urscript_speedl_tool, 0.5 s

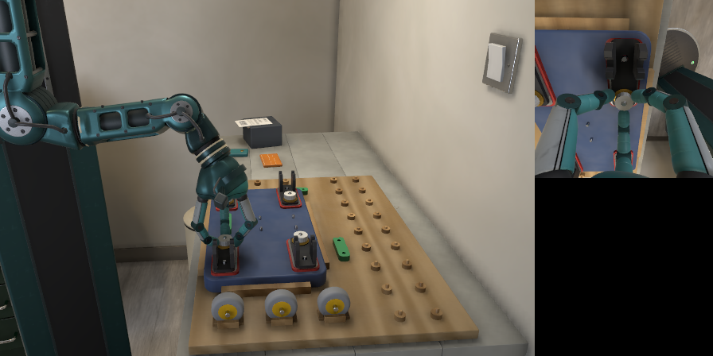R -87 447 757, 0 100 0, -90 0 43, 29, tips 0 -24 151, 18 11 150, -20 12 151. Base. Camera 1323, -1 40 92, 100 1 0

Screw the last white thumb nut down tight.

speedl(in_tool([0.000, -0.001, 0.000, 0.01, -0.01, -0.34]), a=5)
rq_move(192)
set_thumb([0.000, -0.005, 0.004])
set_index([0.007, 0.005, 0.005])
set_middle([-0.004, 0.001, 0.002])
set_base([0.000, 0.000, 0.000])
